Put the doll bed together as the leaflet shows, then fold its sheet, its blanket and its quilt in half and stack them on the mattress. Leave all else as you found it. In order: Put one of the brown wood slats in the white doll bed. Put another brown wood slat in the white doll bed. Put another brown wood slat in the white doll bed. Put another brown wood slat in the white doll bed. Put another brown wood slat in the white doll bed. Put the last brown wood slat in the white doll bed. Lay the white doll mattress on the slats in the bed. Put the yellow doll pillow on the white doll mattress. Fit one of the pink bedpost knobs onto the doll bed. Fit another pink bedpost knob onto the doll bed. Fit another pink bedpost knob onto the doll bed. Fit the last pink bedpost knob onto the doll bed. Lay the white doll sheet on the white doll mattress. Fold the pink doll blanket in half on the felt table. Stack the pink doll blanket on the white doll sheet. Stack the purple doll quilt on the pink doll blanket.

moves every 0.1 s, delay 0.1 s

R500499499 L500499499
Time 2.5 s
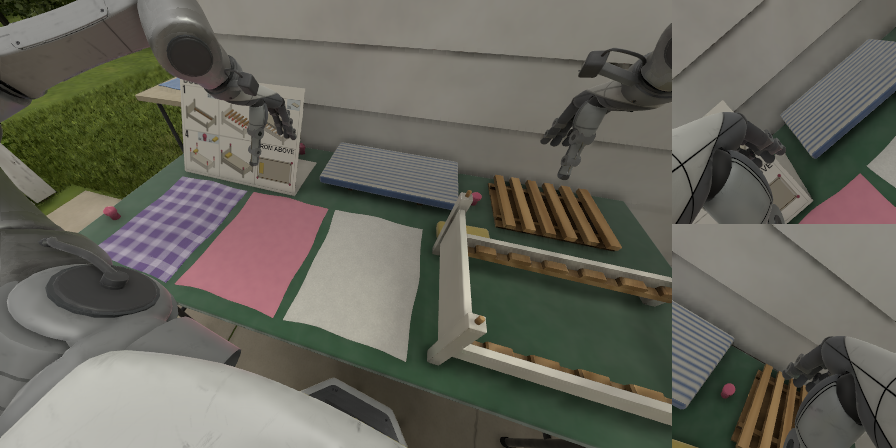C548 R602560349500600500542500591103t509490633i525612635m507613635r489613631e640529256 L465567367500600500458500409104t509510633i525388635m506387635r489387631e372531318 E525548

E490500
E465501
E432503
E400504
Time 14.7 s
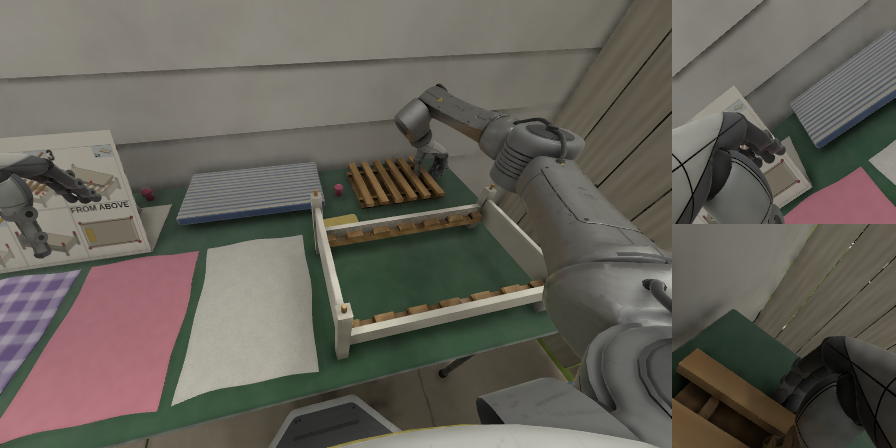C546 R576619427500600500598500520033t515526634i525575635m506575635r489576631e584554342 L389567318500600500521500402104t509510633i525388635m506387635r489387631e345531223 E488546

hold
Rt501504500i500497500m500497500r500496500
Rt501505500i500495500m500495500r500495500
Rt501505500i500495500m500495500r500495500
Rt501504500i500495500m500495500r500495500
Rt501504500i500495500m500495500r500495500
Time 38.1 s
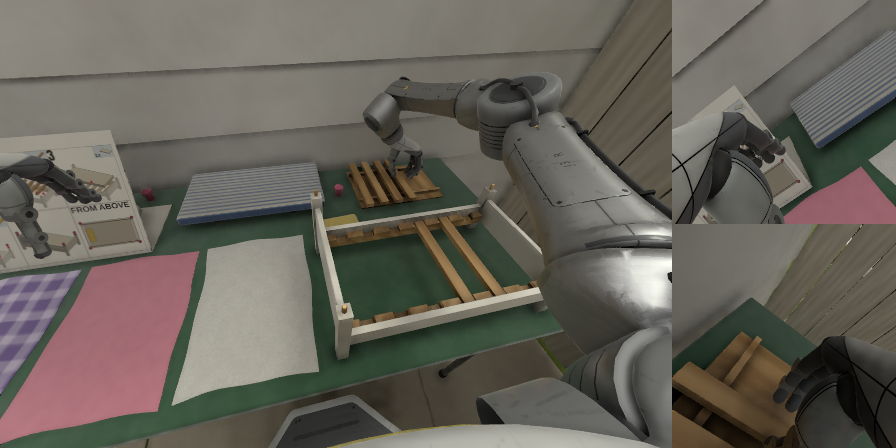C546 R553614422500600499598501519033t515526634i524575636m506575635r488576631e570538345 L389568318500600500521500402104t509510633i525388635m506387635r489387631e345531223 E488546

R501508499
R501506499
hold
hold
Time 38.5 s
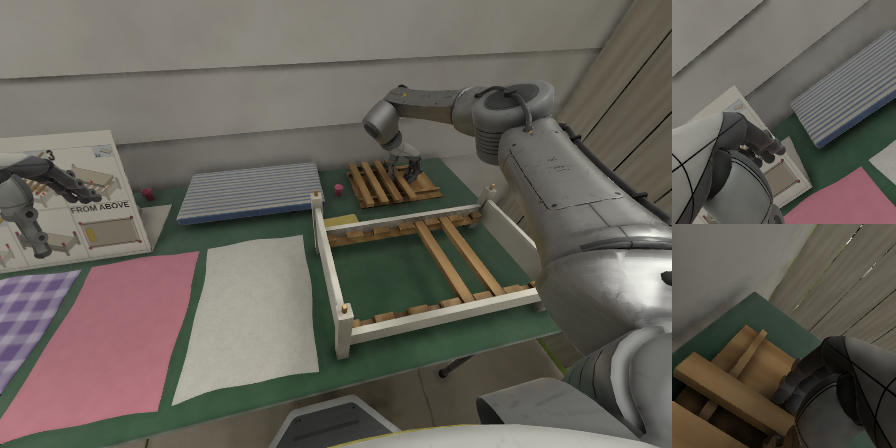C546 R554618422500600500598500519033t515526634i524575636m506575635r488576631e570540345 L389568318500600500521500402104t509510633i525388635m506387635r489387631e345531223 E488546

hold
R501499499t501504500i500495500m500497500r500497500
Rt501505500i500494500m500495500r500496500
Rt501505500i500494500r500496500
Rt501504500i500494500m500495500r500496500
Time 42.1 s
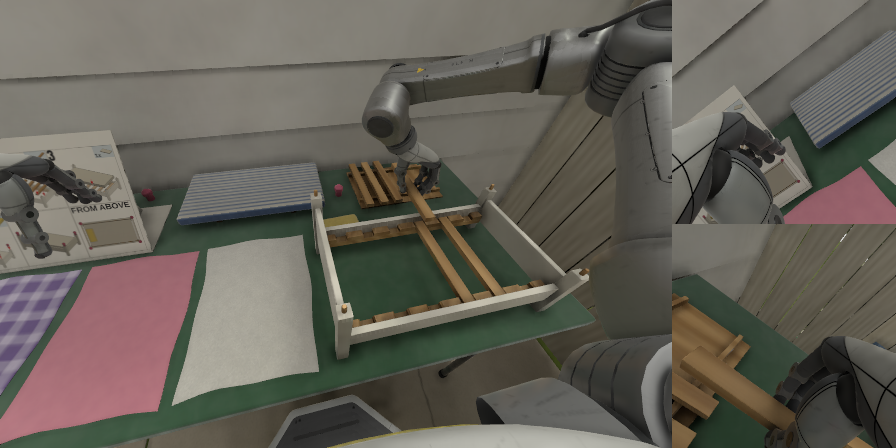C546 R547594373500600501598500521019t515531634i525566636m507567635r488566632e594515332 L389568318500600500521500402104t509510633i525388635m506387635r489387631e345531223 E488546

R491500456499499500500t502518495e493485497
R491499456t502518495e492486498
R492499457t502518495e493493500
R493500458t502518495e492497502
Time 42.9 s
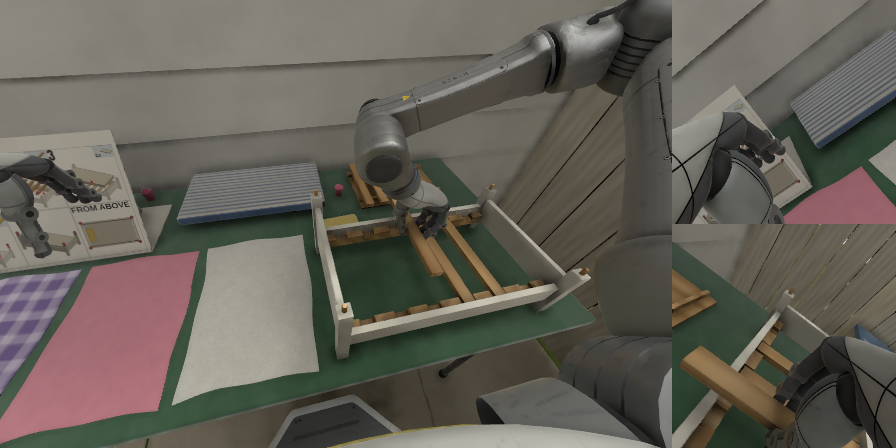C546 R540594337500600501598500522019t515531634i525566636m507567635r488566632e590508332 L389568318500600500521500402104t509510633i525388635m506387635r489387631e345532224 E488546

R504507479t502518495
R503508487t502518495r500497499
R502508492t502518495
R501508496t502518495
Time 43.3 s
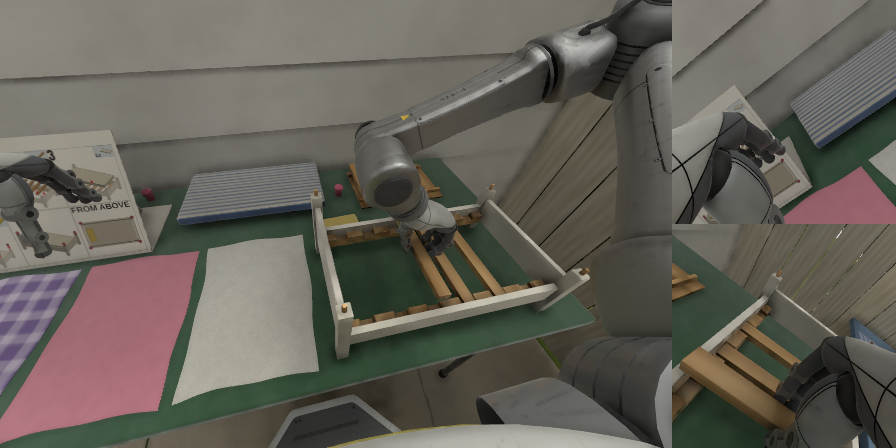C546 R541597328500600501598500522019t515531634i525566636m507567635r489566631e589510333 L389567318500600500521500402104t509510633i525388635m506387635r489387631e345532224 E488546

R501508498t502518495
R501509499t502518495
R501509499t502518495
R501509499t502518495
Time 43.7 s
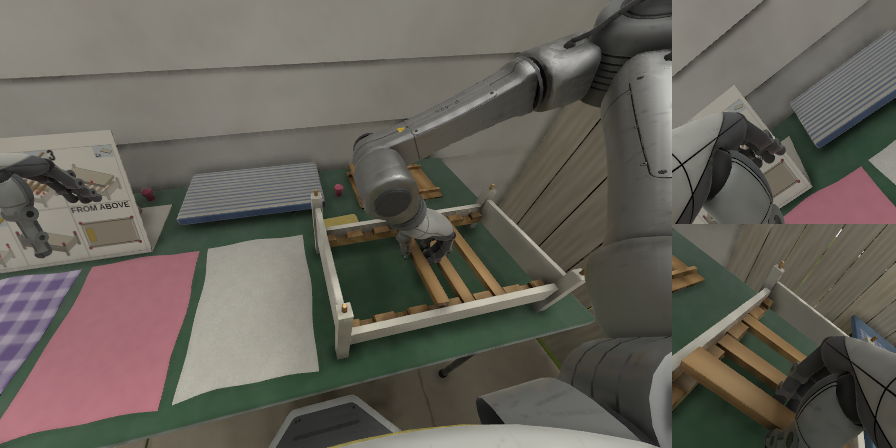C546 R541601327500600500598500521019t515531634i525566636m507567635r489566631e588513334 L389568318500600500521500402104t509510633i525388635m506387635r489387631e345532224 E488546

R501509500t502518495e496503503
R501508500t502518495
R501508499t502518495
R501508499t502518495
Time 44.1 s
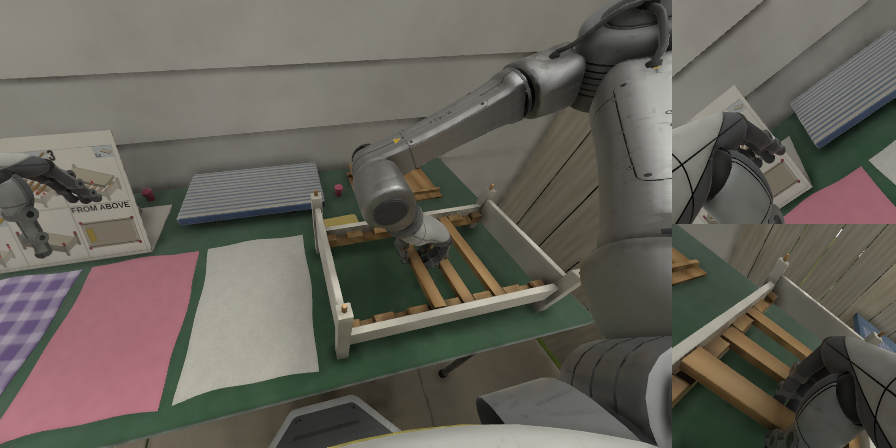C546 R541605327500600500598500521019t515531634i525566636m507567635r489566631e586515336 L389568318500600500521500402104t509510633i525388635m506387635r489387631e345532223 E488546

R501506499
R501505499
R501503499
hold
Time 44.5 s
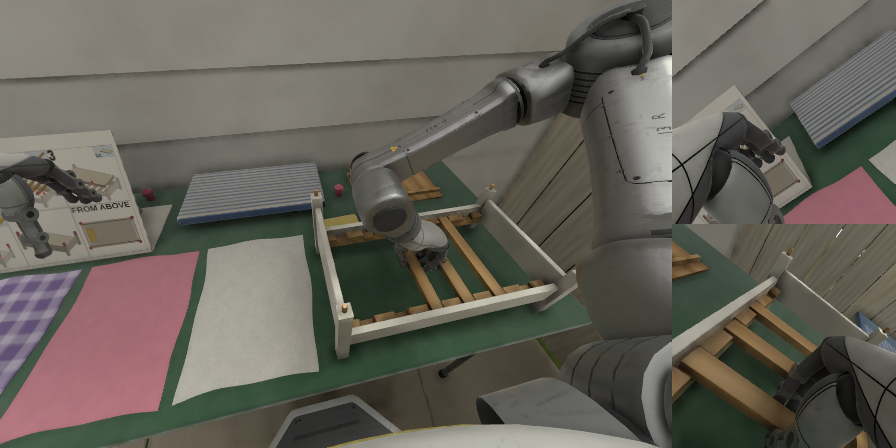C546 R541608327500600500598500522019t515531634i525566636m507567635r489566631e586517337 L389568318500600500521500402104t509510633i525388635m506387635r489387631e345532223 E488546

hold
Rt502514497i499493498m500497499r500498499
Rt501505499i500498499m500499499r500499500
Rt500499500i500501500m500501500r500501500
hold
Ri500501500m500501500r500501500
Rt500499500i500501500m500501500r500501500
Rt500497500i500503500m500503500r500503500
Rt499494499i500508499m500507500r500508500
Rt499496499
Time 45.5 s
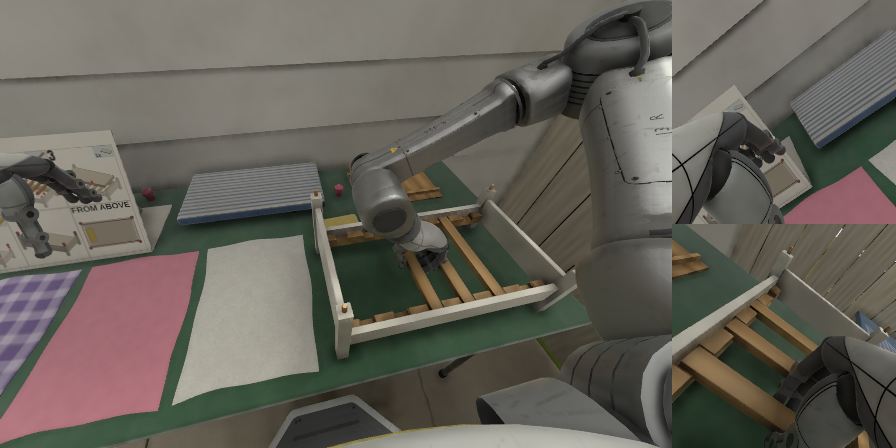C546 R541609327500600500598500521024t515529634i525568636m507569635r489568631e586517337 L389568318500600500521500402104t509510633i525388635m506387635r489387631e345532223 E488546

Rt500499500i500504500
Rt500502500
hold
Rt500501500
hold
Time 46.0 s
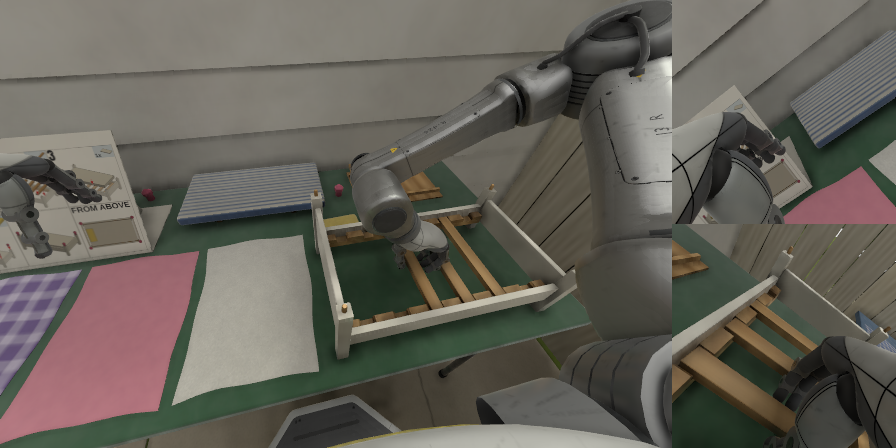C546 R541609327500600500598500521033t515526634i525575636m507575635r489576631e585517337 L389568318500600500521500402104t509510633i525388635m506387635r489387631e345532223 E488546

hold
R501495500
R501490500
R500484501
R500480505
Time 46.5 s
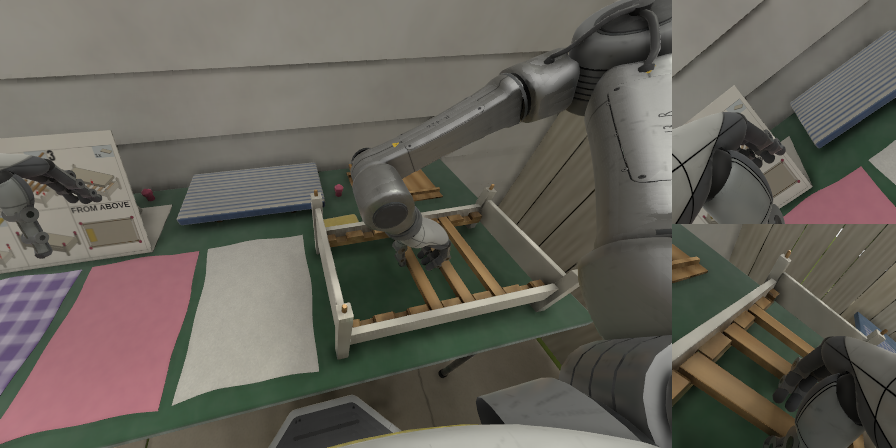C546 R541607327500600500598500521033t515526634i525575636m507575635r489576631e586516336 L389568318500600500521500402104t509510633i525388635m506387635r489387631e345532223 E488546

R499477513
R498478520
R499483529
R501489536
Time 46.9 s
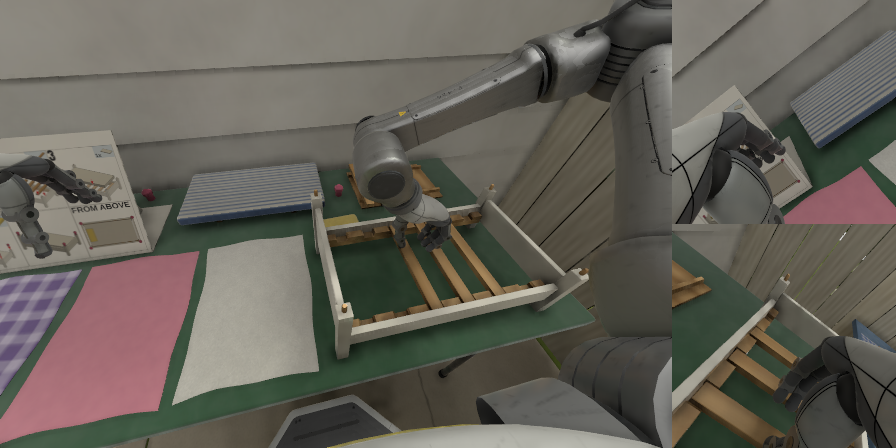C546 R540596335500600500598500521033t515526634i525575636m507575635r489576631e589510333 L389568318500600500521500402104t509510633i525388635m506387635r489387631e345532224 E488546

R502494540e501498498
R503498543
R503501544501500500500
R503502544
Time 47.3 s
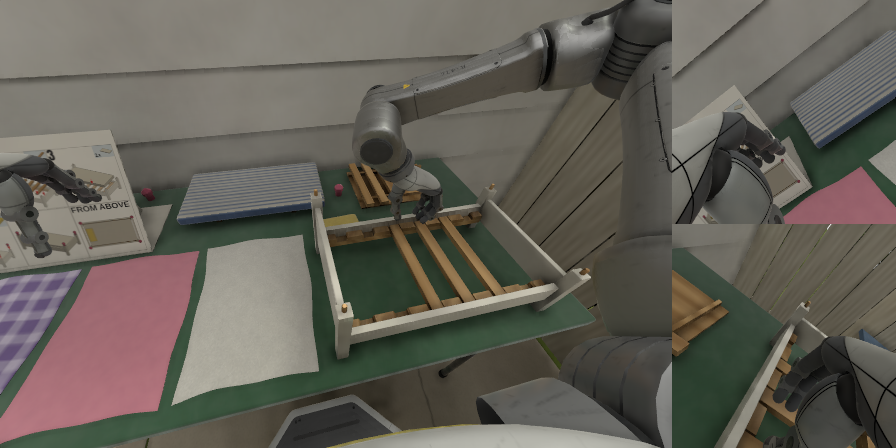C546 R540594353500600499598500521033t515526634i525575636m507575635r489576631e591509332 L389567318500600500521500402104t509510633i525388635m506387635r489387631e345532224 E488546

R504502544
R504502544
R504501544
R503501544501501500500e486506508
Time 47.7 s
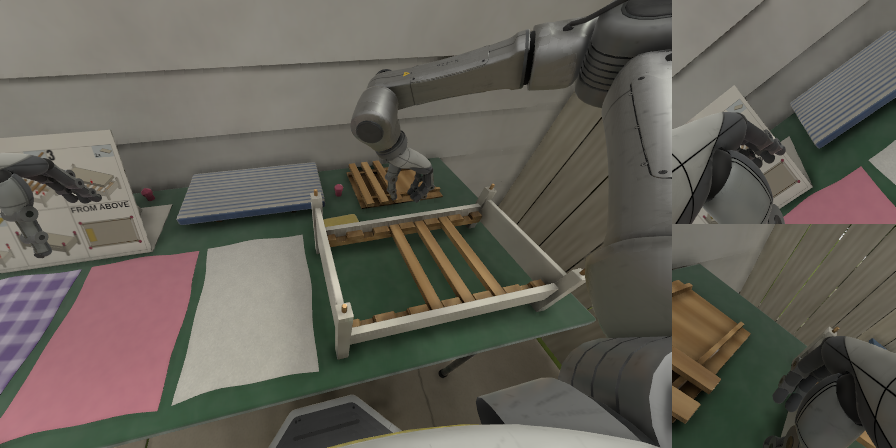C546 R541595370500600499598500521033t515526634i525575636m507575635r489576631e589512334 L389567318500600500521500402104t509510633i525388635m506387635r489387631e345531223 E488546

R503502544e483507509
R503502544
R504502544
R503502543
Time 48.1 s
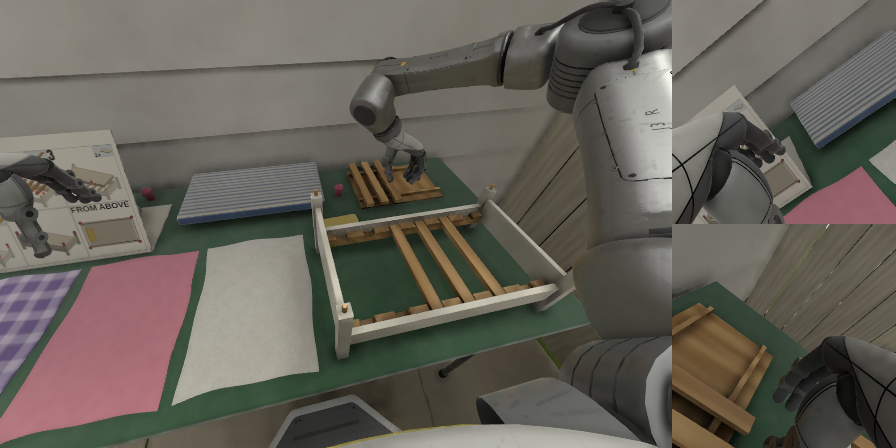C546 R543595392500600498598500520033t515526634i525575636m507575635r489576631e582515337 L389567318500600500521500402104t509510633i525388635m506387635r489387631e345531223 E488546

R503505541502500500500
R502509537
R500514532
R498520526
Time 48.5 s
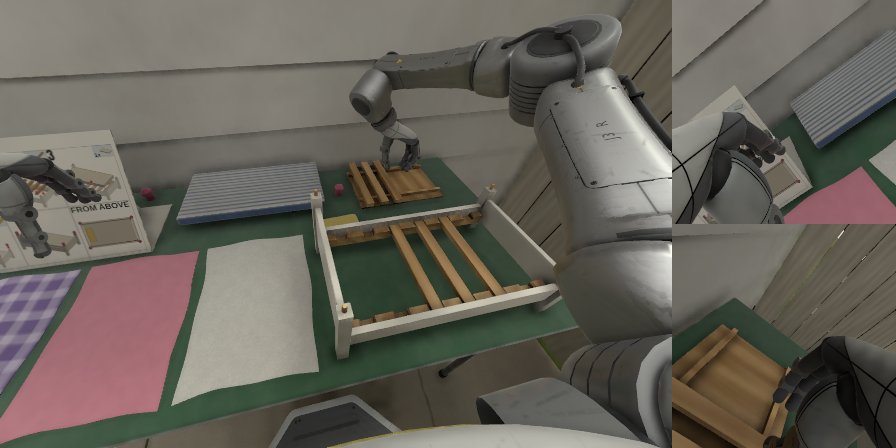C546 R543597408500600498598500519033t515526634i525575636m507575635r489576631e573521342 L389567318500600500521500402104t509510633i525388635m506387635r489387631e345531223 E488546

R497523520
R497524516
R498522511
R499519506
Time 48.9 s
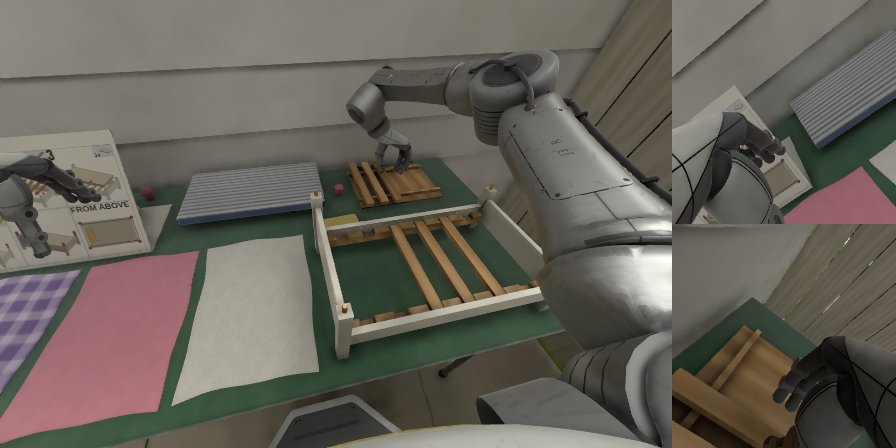C546 R542608418500600499598500520033t515526634i525575636m507575635r489576631e565531345 L389567318500600500521500402104t509510633i525388635m506387635r489387631e345531223 E488546

R500517502
R501515500
R501513499
R501512499
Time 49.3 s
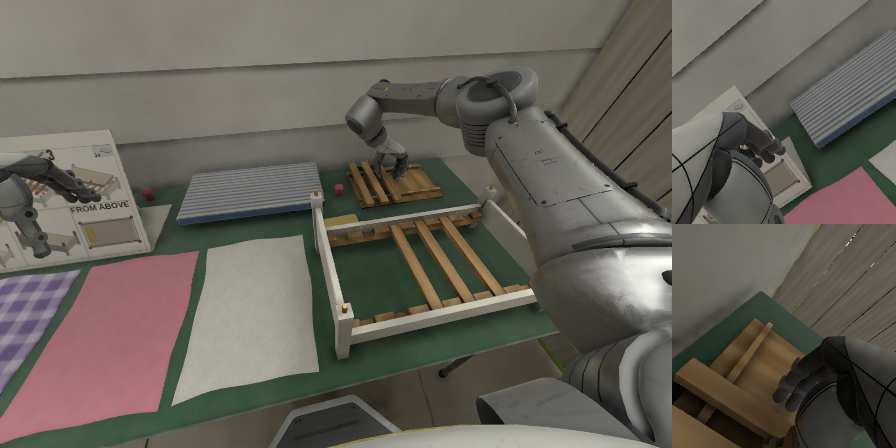C546 R542615420500600499598500520033t515526634i525575636m507575635r489576631e562536346 L389567318500600500521500402104t509510633i525388635m506387635r489387631e345531223 E488546

R501509499
R500506499
hold
hold
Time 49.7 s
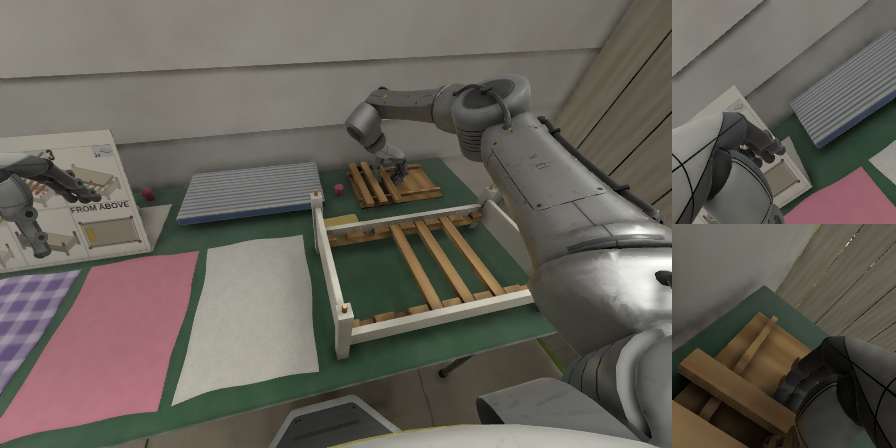C546 R541619420500600500598500520033t515526634i525575636m507575635r489576631e562539346 L389567318500600500521500402104t509510633i525388635m506387635r489387631e345531223 E488546

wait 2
Rt500501500i500497500m500499500r500498500
Rt501504500i500494500m500496500r500495500
hold
Rt501504500i500494499m500496500r500495500
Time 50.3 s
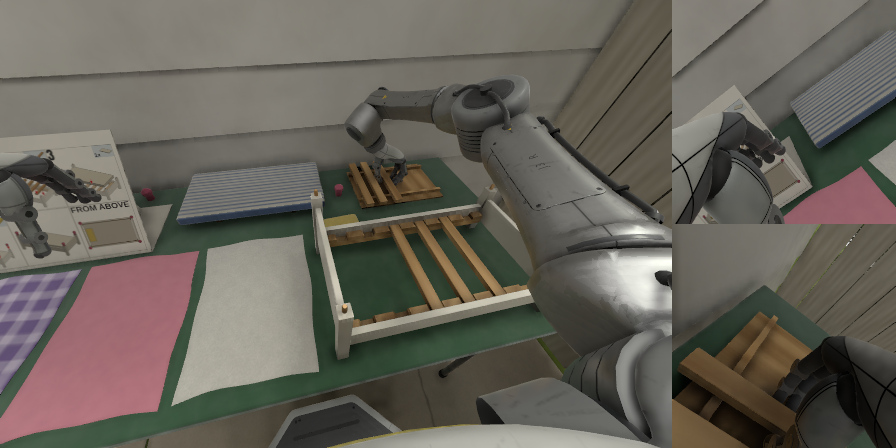C546 R542619420500600500598500520027t515528634i525571636m507573635r489573631e562539346 L389567318500600500521500402104t509510633i525388635m506387635r489387631e345531223 E488546

Rt501503500i500494499m500496500r500495500
Rt501503500i500495500m500496500r500495500
Rt500499500i500501500m500496500r500495500
Rm500495500r499500500
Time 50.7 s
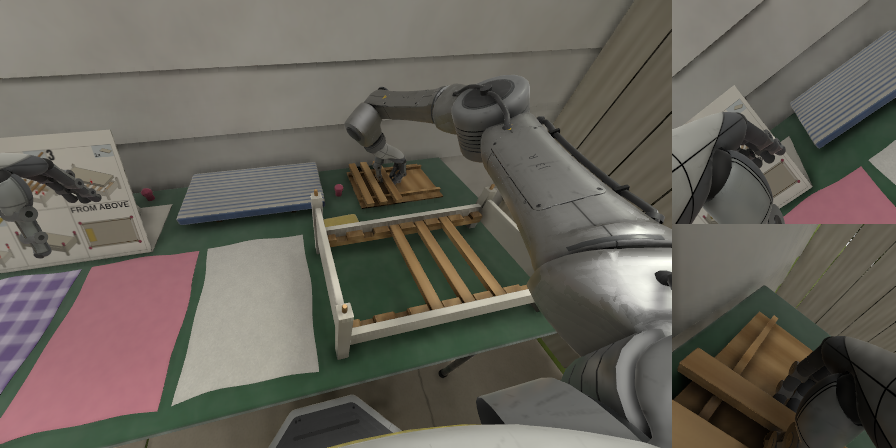C546 R542619420500600500598500520021t515530634i525567636m507568635r489567632e562539346 L389567318500600500521500402104t509510633i525388635m506387635r489387631e345531223 E488546

Rm500495500r500501500
Rt501505500i500498500m499500500r500499499
Rt501512498i499494499m499499499
Rt502518496i499491498m500497498r500498499
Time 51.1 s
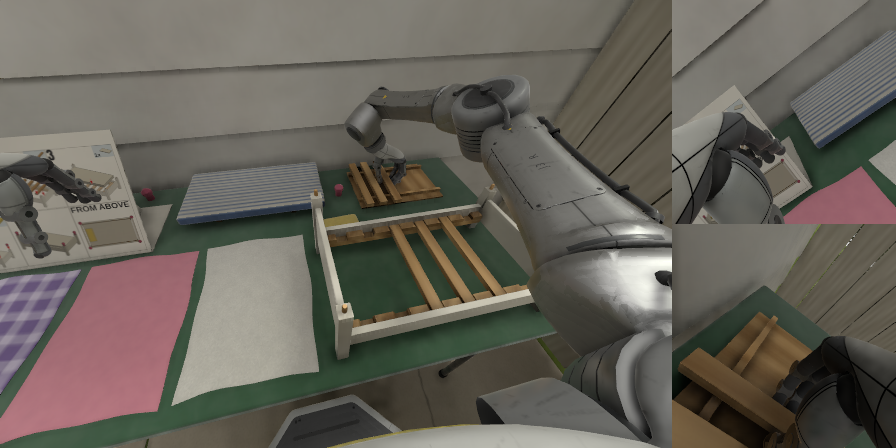C546 R542619420500600500598500520022t515528634i525568635m507566636r489567631e562539346 L389567318500600500521500402104t509510633i525388635m506387635r489387631e345531223 E488546

Rt501518495i499491497m500495498r500498499
Rt501518495i499490497m500493498
Rt501518495
Rt501518495
Rt501518495m500494497
R501499499t501518495
R501495499t501518495
R501490499t501518495
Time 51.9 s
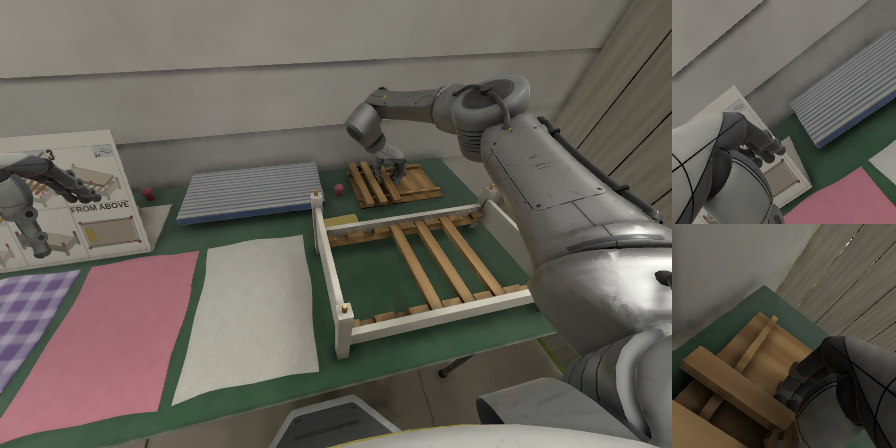C546 R542619420500600500598500520019t515531634i525566635m507566635r489566631e562539346 L389567318500600500521500402104t509510633i525388635m506387635r489387631e345531223 E488546

R502483497t501518495
R502477496t501518495r500499500
R502471492t501518495
R503467488t501518495
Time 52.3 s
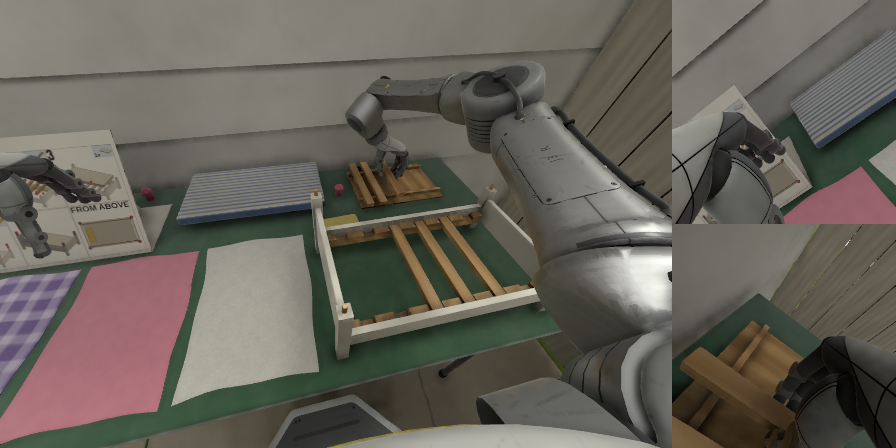C546 R542611419500600500598500520019t515531634i525566635m507566635r489567631e563534346 L389567318500600500521500402104t509510633i525388635m506387635r489387631e345531223 E488546

R503466483t501518495r500498500
R502468478t501518495
R498476471t501518495
R495485465t501518495r500497499
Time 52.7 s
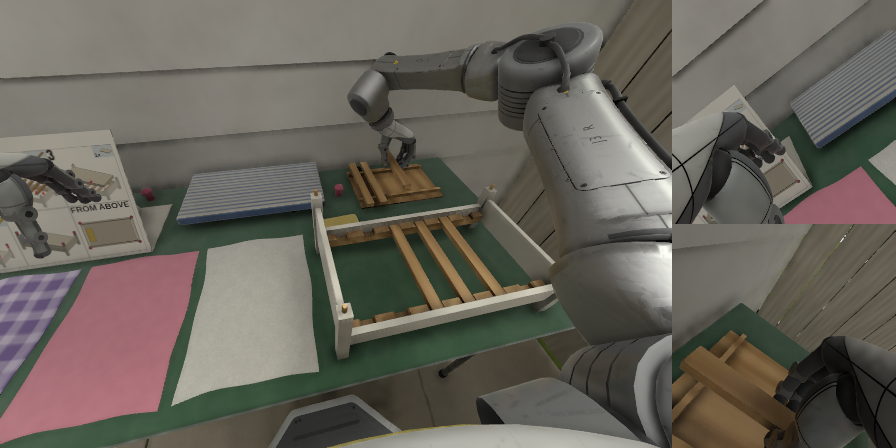C546 R542598412500600500598500520019t515531634i525566635m507566635r489567631e571523343 L389567318500600500521500402104t509510633i525388635m506387635r489387631e345531223 E488546

R492492461t501518495
R490496459t501518495
R489498457499499500500t501518495e506489495
R489499456t501518495
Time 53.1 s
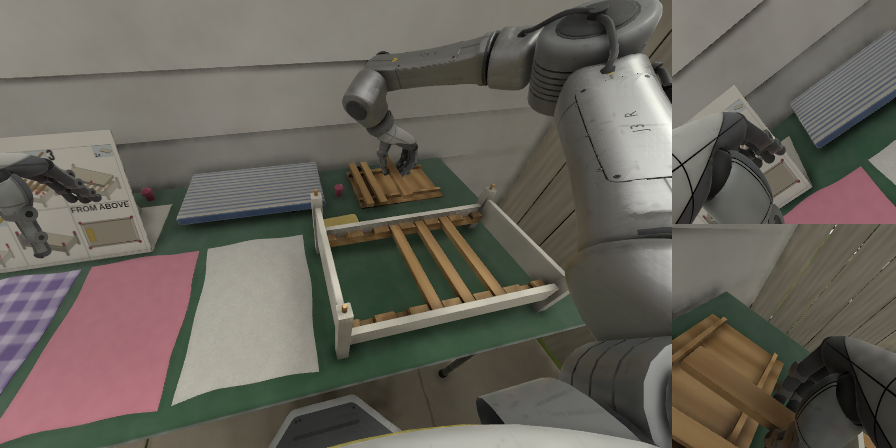C546 R538594394500600501598500520019t515531634i525566635m507566635r489566631e577517339 L389567318500600500521500402104t509510633i525388635m506387635r489387631e345531223 E488546

R490499456t501518495
R490500456t501518495
R489499457t501518495
R489499456t501518495
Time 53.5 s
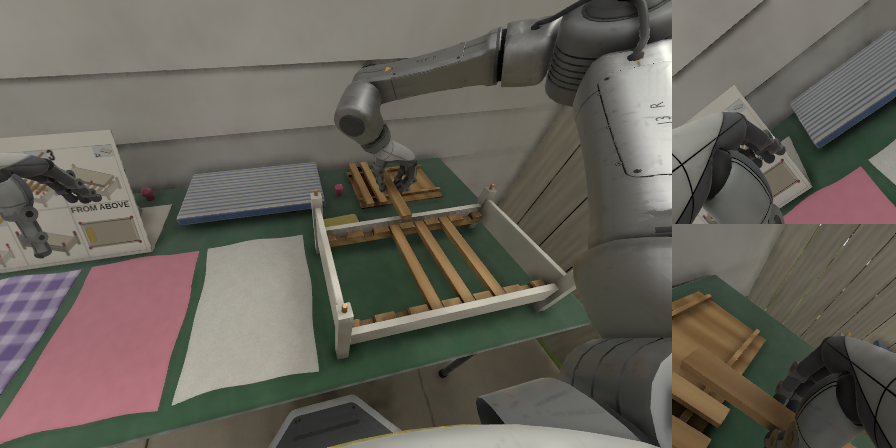C546 R533594375500600501598499521019t515531634i525566635m507566635r489566631e580513337 L389567318500600500521500402104t509510633i525388635m506387635r489387631e345531223 E488546

R489499456499499500500t500518495
R489500457t500518495e491488498
R489500456t500518495e486484498
R489499456t500518495e487490500
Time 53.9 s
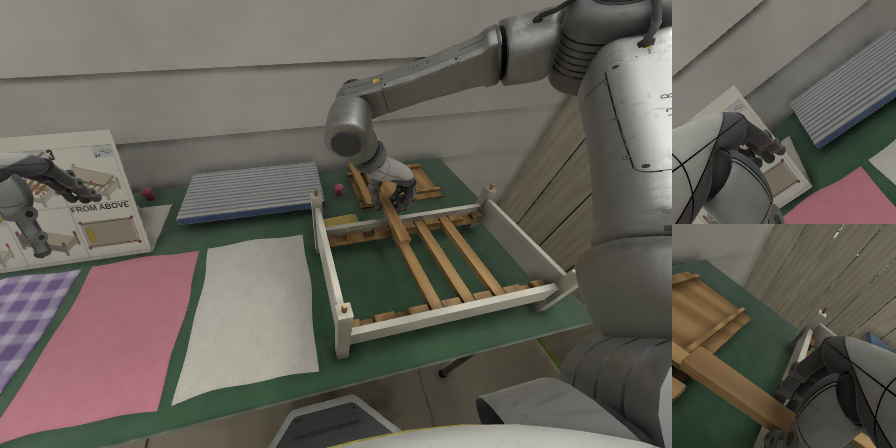C546 R528594356500600501598500522019t515531634i525566635m507566635r489566631e579509336 L389567318500600500521500402104t509510633i525388635m506387635r489387631e345531223 E488546

R490499457498499500500t500518495e488495501
R491500458t500518495e487498502
R494501461t500518495e487499503
R497503464t500518495e489500503
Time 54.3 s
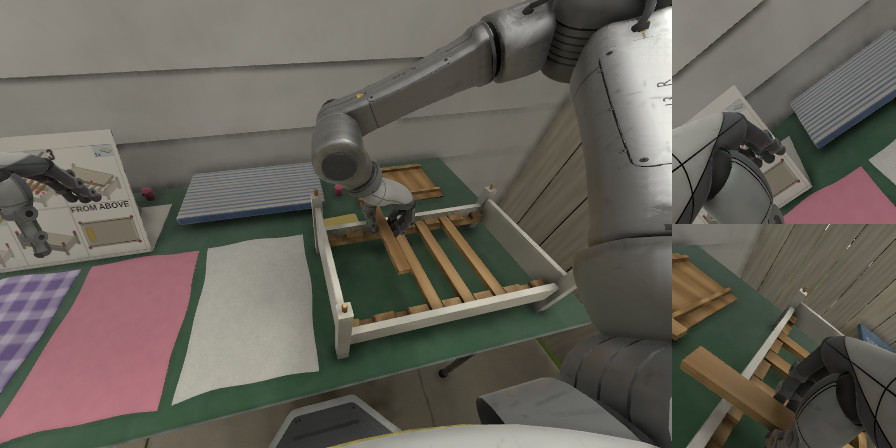C546 R524594338500600501597500523019t515531634i525566635m507566635r489566631e573505336 L389567318500600500521500402104t509510633i525388635m506387635r489387631e345532224 E488546

R500505469t500518495
R503506475t500518494
R503507482t500518494
R503507488t500518495
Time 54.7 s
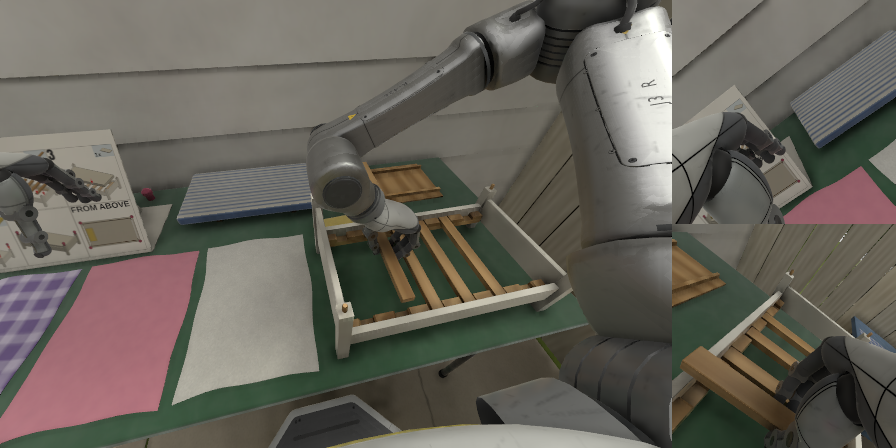C546 R524596326500600500597500523019t515531634i525566635m507566635r489566631e569506337 L389567318500600500521500402104t509510633i525388635m506387635r489387631e345532224 E488546

R502508493t500518495
R501508497t500518495
R501508499t500518495
R501509499t500518495
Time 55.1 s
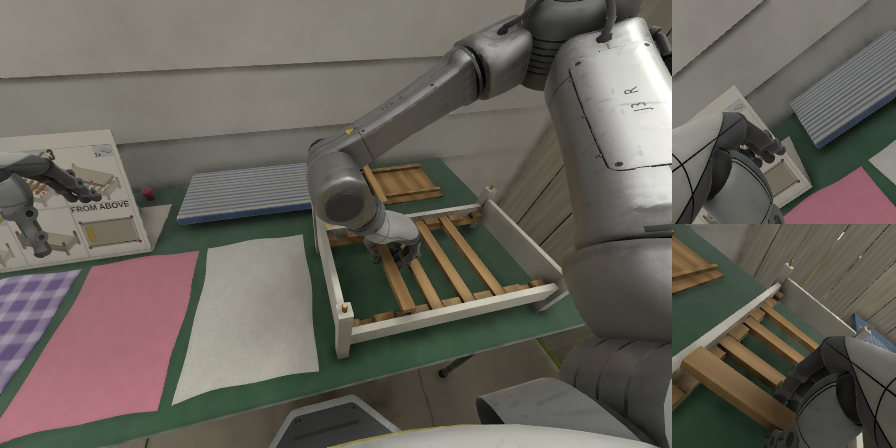C546 R525600324500600500597500523019t515531634i525566635m507566635r489566631e568508338 L389567318500600500521500402104t509510633i525388635m506387635r489387631e345532224 E488546

R501509499t500518495
R501509499t500518495
R501509499t500518495
R501509500t500518495
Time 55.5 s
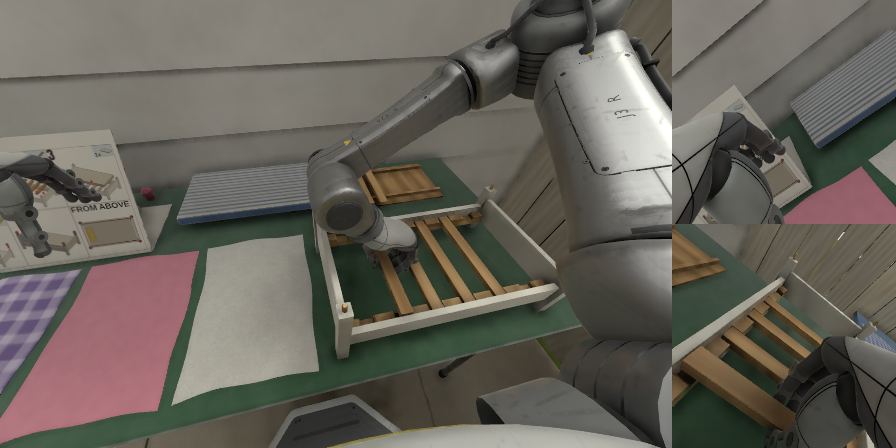C546 R525604324500600500597500523019t515531634i525566635m507566635r489566631e566511340 L389567318500600500521500402104t509510633i525388635m506387635r489387631e345532224 E488546

R501508500t500518495
R501507499t500518495
R501506499t500518495
R501504499t500518495
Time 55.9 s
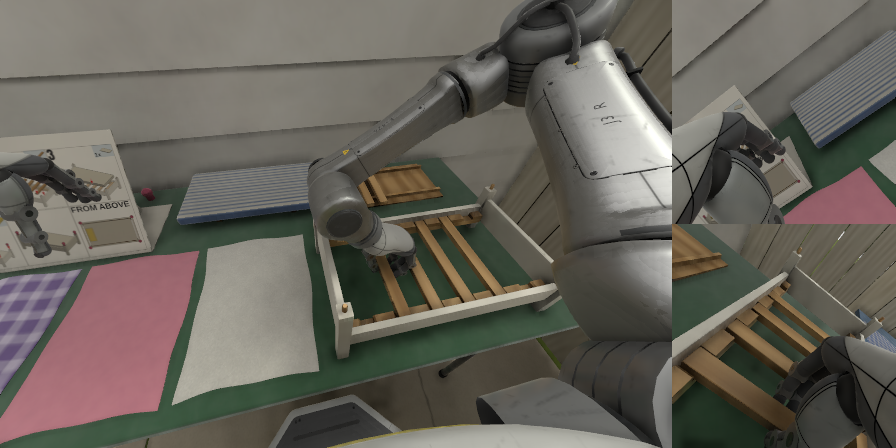C546 R525608324500600499597500523019t515531634i525566635m507566635r489566631e565514341 L389567318500600500521500402104t509510633i525388635m506387635r489387631e345532224 E488546

Rt500518495
Rt499518495
Rt499518495
Rt499518495
Rt499514497i499493498m500496499r500498500
Rt500505499i500498499m500499499r500499500
Rt500499500i500501500m500501500r500501500
hold
Ri500501500m500501500r500501500
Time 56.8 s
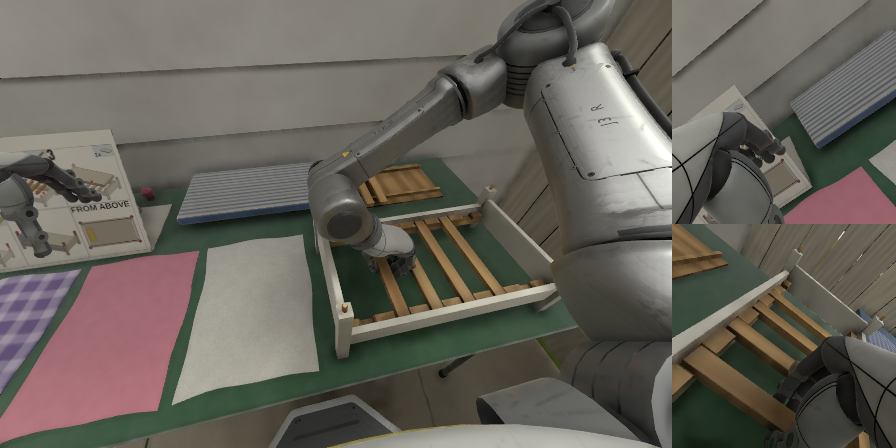C546 R525608324500600500597500523021t515530634i525567635m507567635r489566632e565515341 L389567318500600500521500402104t509510633i525388635m506387635r489387631e345532224 E488546

Rt500499500i500501500m500501500r500501500
Rt500497500i500503500m500503500r500503500
Rt499494499i500507500m500507500r500508500
Rt499496500
Rt500499500r500505500
